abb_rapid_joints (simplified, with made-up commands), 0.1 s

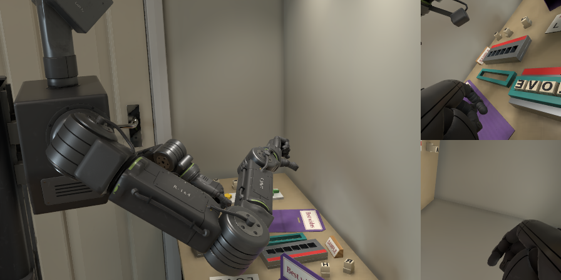R joints 51 25 -67 100 1 -24 -6, 603 60 993, 92 17 -36, -4 94 34, 18, tips 13 13 90, 15 49 92, 5 37 62, -9 33 56, -18 33 50. L joints 7 39 -36 135 21 -70 20, 394 97 849, 12 -4 -99, -82 56 -12, 29, tips 13 -11 90, 13 -68 91, 5 -37 63, -9 -34 56, -17 -33 50. Torso joints 714. Base. Camera 59 -1019 1408, 27 92 -28, 95 -30 -4
T_ROB_R: MoveAbsJ [51.4,25.3,-66.6,100.2,1.0,-24.4,-6.2], v10, fine, tool0;
T_ROB_R: g_MoveTo 17.6;
T_ROB_R: Set_thumb [13.4,12.7,90.3];
T_ROB_R: Set_index [15.1,49.1,91.9];
T_ROB_R: Set_middle [5.2,36.8,62.3];
T_ROB_R: Set_ring [-8.6,33.4,55.5];
T_ROB_R: Set_little [-17.9,32.9,50.1];
T_ROB_L: MoveAbsJ [7.1,38.9,-36.1,135.2,21.0,-70.2,20.5], v10, fine, tool0;
T_ROB_L: g_MoveTo 28.6;
T_ROB_L: Set_thumb [13.1,-11.0,90.5];
T_ROB_L: Set_index [13.1,-67.7,91.2];
T_ROB_L: Set_middle [5.1,-36.7,62.8];
T_ROB_L: Set_ring [-8.5,-33.9,55.9];
T_ROB_L: Set_little [-17.4,-32.9,50.0];
Set_torso [714.5];
Set_base [0.0,0.0,0.0];

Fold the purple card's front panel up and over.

T_ROB_R: MoveAbsJ [58.8,25.4,-73.6,94.6,27.7,-29.2,0.2], v300, fine, tool0;
T_ROB_R: g_MoveTo 15.9;
T_ROB_R: Set_thumb [13.3,12.3,90.3];
T_ROB_R: Set_index [16.1,44.1,91.9];
T_ROB_R: Set_middle [5.1,36.9,62.3];
T_ROB_R: Set_ring [-8.7,33.4,55.3];
T_ROB_R: Set_little [-18.0,32.4,49.9];
T_ROB_L: MoveAbsJ [6.7,38.4,-37.0,134.3,20.1,-68.3,19.6], v80, fine, tool0;
T_ROB_L: g_MoveTo 28.7;
T_ROB_L: Set_thumb [12.9,-11.4,90.5];
T_ROB_L: Set_index [12.5,-67.4,91.4];
T_ROB_L: Set_middle [5.1,-36.7,62.9];
T_ROB_L: Set_ring [-8.6,-34.0,56.0];
T_ROB_L: Set_little [-17.1,-32.9,49.8];
Set_base [-0.2,0.3,0.0];
